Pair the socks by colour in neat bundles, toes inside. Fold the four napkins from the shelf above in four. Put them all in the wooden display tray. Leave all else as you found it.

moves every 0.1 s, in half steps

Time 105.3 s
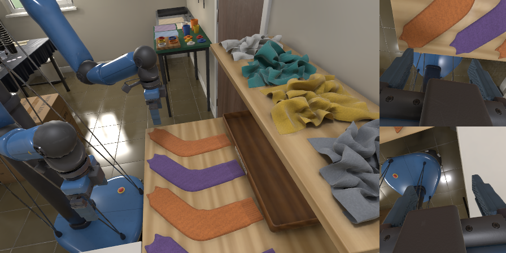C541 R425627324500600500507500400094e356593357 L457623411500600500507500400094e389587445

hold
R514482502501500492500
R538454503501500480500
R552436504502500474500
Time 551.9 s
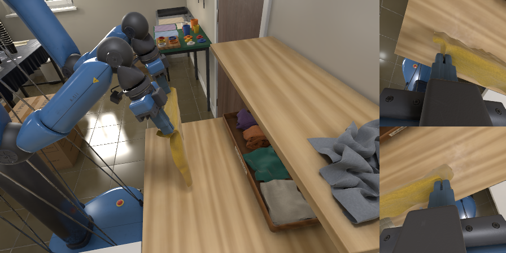C541 R476595356537593496486501401002e388578334 L470596409523597507536499407002e388574427

hold
hold
hold
hold
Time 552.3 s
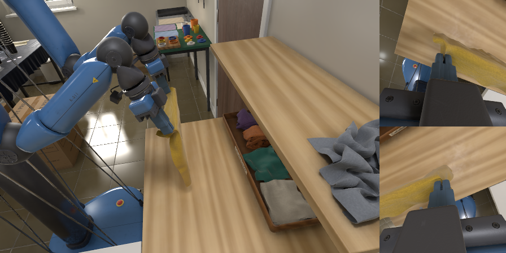C541 R476595356537593496486501401002e388578334 L470596409523597507536499407002e388574427

hold
hold
hold
hold
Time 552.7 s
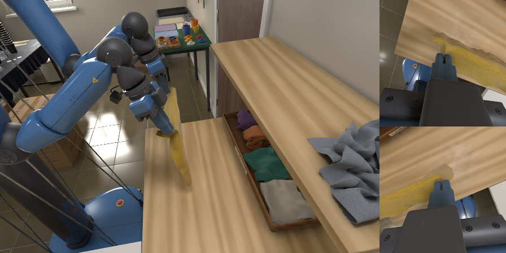C541 R476595356537593496486501401002e388578334 L470596409523597507536499407002e388574427

hold
hold
R505516497 L503518505
R508534497498504502500 L508536503502498502500
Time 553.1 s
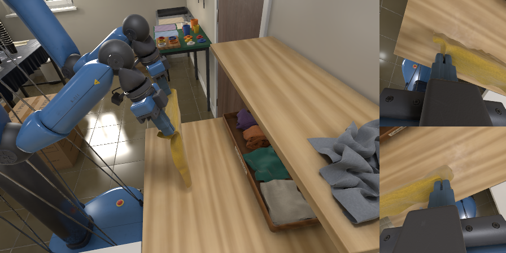C541 R477598356537593496486501401002e388578334 L470599409523597508537499407002e388574427

R510540499 L508542503
R514540500500504502500 L510540503
R520538501 L518538505500500502500
R528534500500502502500 L525534506499500504500
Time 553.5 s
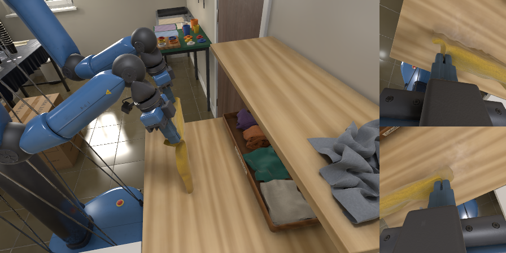C541 R480607357535594495484501401002e388578334 L474607409520598507537499407002e388574428

R532532501 L531532509499500504500
R534534501500500502500 L533534509499500504500
R538538502 L537538507
R546538503500500500500 L543542508500500502500
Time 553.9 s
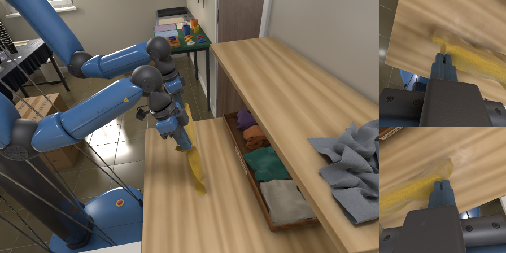C541 R487614358533594495485501401002e394577336 L480614410518598506537499407002e394572427

R548540503500498500500 L547542509
R550542503500498502500 L549542509502502502500
R550542503 L549542511502502502500
R550540505500500500500 L547542511500502502500
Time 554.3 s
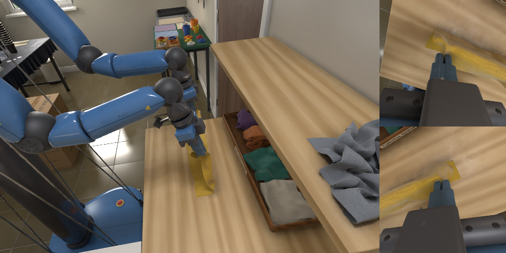C541 R499625359532595496486501401002e403574338 L492625412515599505535500406002e404568426

R550540505500498500500 L547542509
R548540503 L547540509500502500500
R548540503500500500500 L549542509500502502500
R546538505500500502500 L545540509
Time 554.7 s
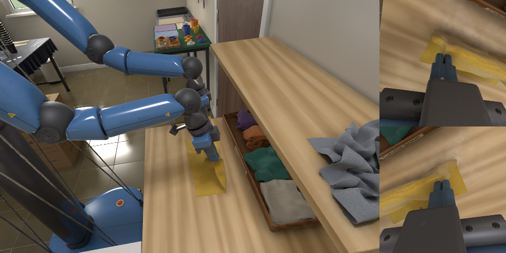C541 R510634361531595497487501401002e414570340 L503635413514599504534499406002e417559425

R530522502 L527522506
R510506497
hold
hold
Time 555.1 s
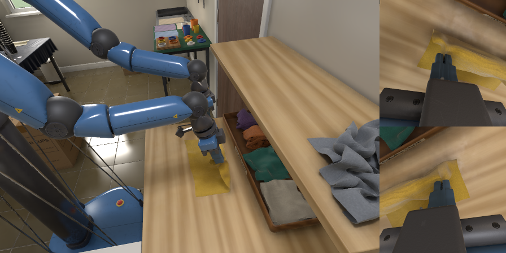C541 R513636361530595497487501401002e418568342 L505637414514599504534499406002e422555425

hold
hold
hold
hold
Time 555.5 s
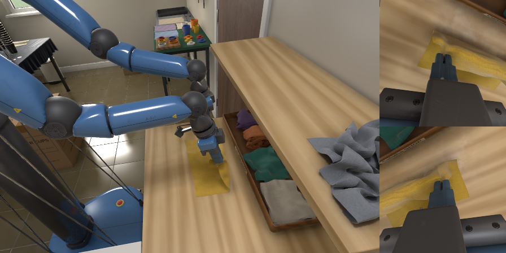C541 R512636361530595497487501401002e418568342 L505636414514599504534499406002e422555425

hold
hold
R486518500498496498500 L481520503500504500500
R473540502498490498500 L465542505500508502500
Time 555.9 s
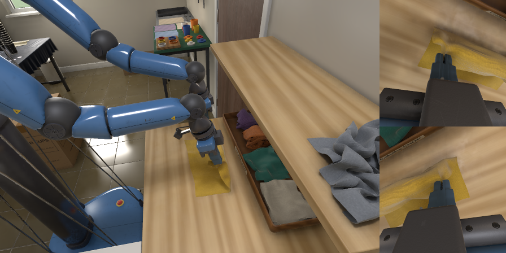C541 R510639361531595497490500401002e417568341 L502640414513599504532499405002e421556425

R467548503500488500500 L459550506500510502500
R467546503500490500500 L461548504500508502500
R469546502500490500500 L461548502500508502500
R470546500500490500500 L462546500502508502500
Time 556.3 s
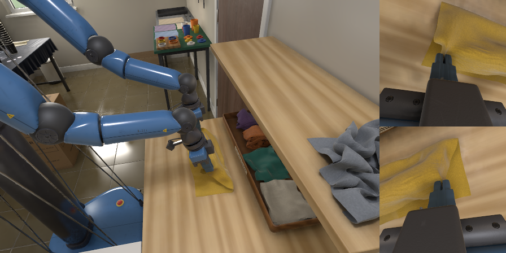C541 R503650362531595500498500400002e412571340 L494650414512599502526499403002e415560426

R470544500500490500500 L464544499502506502500
R469542502500492500500 L466544499500506502500
R474536500500492500500 L472538498500506502500
R482530499500492498500 L476532497500506502500
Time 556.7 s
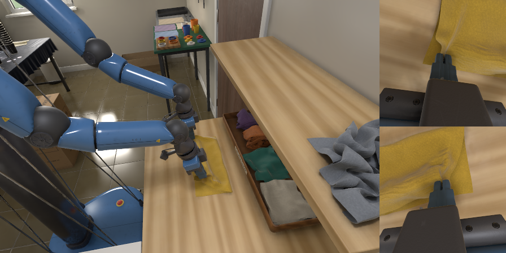C541 R498658362531595501504500400002e409572340 L488659414510599502522500402002e412562426

R484528498500494500500 L480528497500506502500
R484526498500494500500 L482526497500504502500
R490518497 L489520494
R497512495500498500500 L497512493
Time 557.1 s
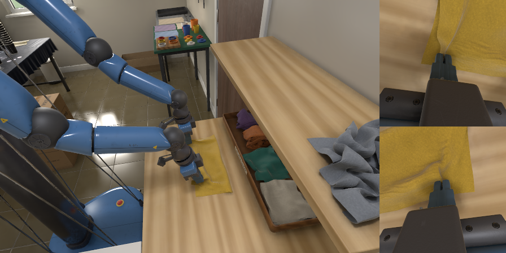C541 R495663362531595503508500400002e408573339 L484665413509600502519500402002e413562426

R499508494 L501510494
R499506494 L499510496
R501504496
hold
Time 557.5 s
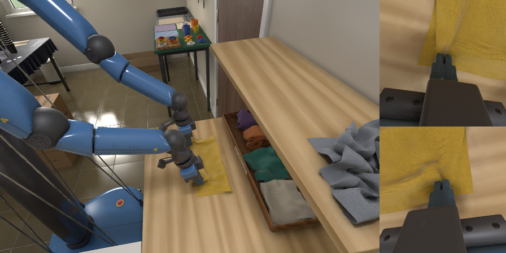C541 R495665361531595503509500400002e408573339 L484666412509600502519500402002e416559424

L500500500
hold
hold
L500504500
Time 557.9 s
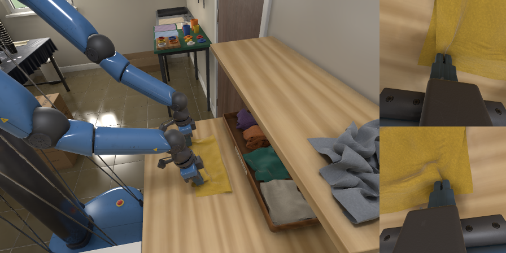C541 R495665361531595503508500400002e408572339 L484667412509600502519500402002e417559424

R500502500500500500510 L498510500500500500510
R500502498500500500505 L497506504500500500507
R501500496500500500508 L495502507500500500516
R499500496 L494504511
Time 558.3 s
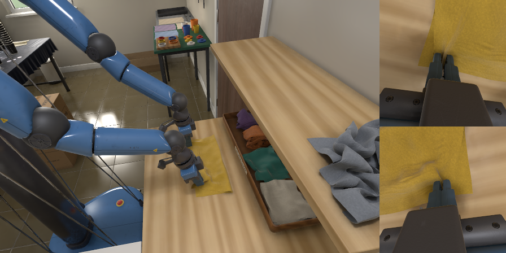C541 R495665360531595503508500400004e409572339 L484667413509600502519500402008e418558424

R499500496500500500509 L496504512500500500519
R501500494 L496502514
R503500494500500500505 L496504512500500500519
R501500496 L497504510
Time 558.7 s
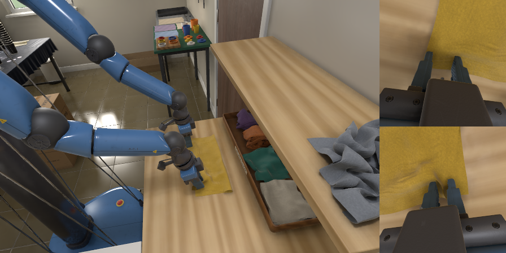C541 R495665359531595503508500400018e408573338 L483667415510600501519499402034e416560426

R501500496500500500504 L494504511500500502510
R501500496 L494504513
R501498496 L494504511
L495502509
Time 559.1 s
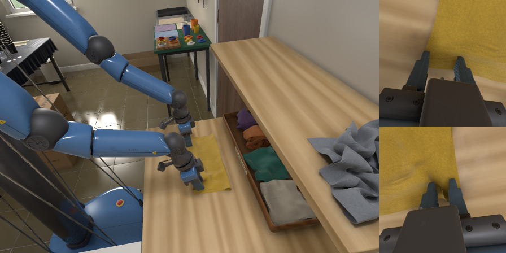C541 R495665358531595503508500400022e408573338 L483667417509600501519499402044e415560427

R500496500 L497500508
R500484498 L497488504
R501472496 L497474504
R501468496 L497464504
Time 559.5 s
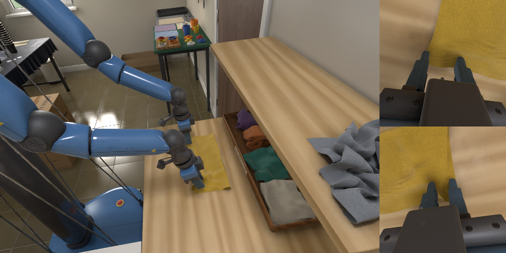C541 R495662358531595503508500400022e406574337 L483665418509600501519500402044e410564428

R499466496500500500504 L497460510500502498500
R492470497499498504500 L484458524501504494500
R486474496499498508507 L472452540501506490497
R482474497499498510500 L465448547502506488497
